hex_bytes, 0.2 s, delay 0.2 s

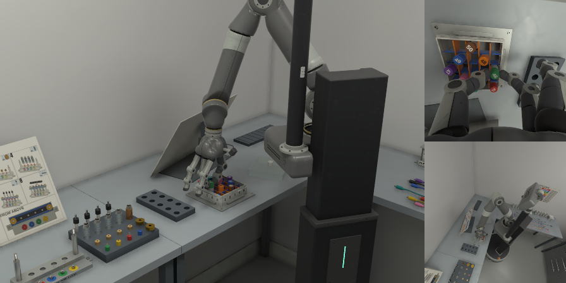R 4 901 1868, -4 100 -4, -68 -6 -73, 15, tips 0 -21 176, 30 95 177, 0 17 178, -30 95 176. Camera 976, 0 37 93, 100 -1 0

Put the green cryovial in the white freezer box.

7FD80182B800800800FF78007D28108008008008008438218007F2807
